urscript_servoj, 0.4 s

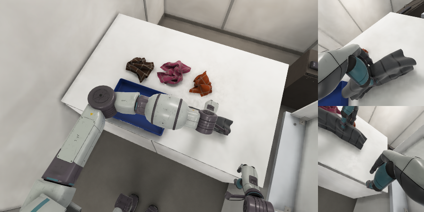R joints 29 39 17 134 41 -96 16, 555 -398 894, 0 1 -100, 100 0 0, 16, tips 21 33 153, 23 83 155, 9 54 93. L joints 111 14 -90 93 45 -86 86, 776 -151 898, -1 0 -100, -100 -7 1, 42, tips 21 -20 154, 31 -82 155, 7 -82 156. Torso joints 405. Base. Camera 404 -83 1847, 30 20 -93, 45 -89 -4
servoj([0.5008, 0.6794, 0.2968, 2.3405, 0.7229, -1.6757, 0.2810]) # right
rq_move(221) # right
set_thumb([0.021, 0.033, 0.153]) # right
set_index([0.023, 0.083, 0.155]) # right
set_middle([0.009, 0.054, 0.093]) # right
servoj([1.9376, 0.2374, -1.5623, 1.6273, 0.7845, -1.4942, 1.4939]) # left
rq_move(165) # left
set_thumb([0.021, -0.020, 0.154]) # left
set_index([0.031, -0.082, 0.155]) # left
set_middle([0.007, -0.082, 0.156]) # left
set_torso([0.405])
set_base([0.000, 0.000, 0.0000])

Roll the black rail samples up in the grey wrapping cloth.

servoj([0.4993, 0.6793, 0.2966, 2.3413, 0.7214, -1.6753, 0.2809]) # right
set_thumb([0.022, 0.032, 0.153]) # right
set_index([0.023, 0.084, 0.155]) # right
servoj([1.9185, 0.2599, -1.5732, 1.6988, 0.7632, -1.5206, 1.5293]) # left
rq_move(197) # left
set_thumb([0.025, -0.061, 0.144]) # left
set_index([0.029, -0.057, 0.147]) # left
set_middle([0.007, -0.068, 0.150]) # left
set_base([0.000, 0.000, -0.0001])
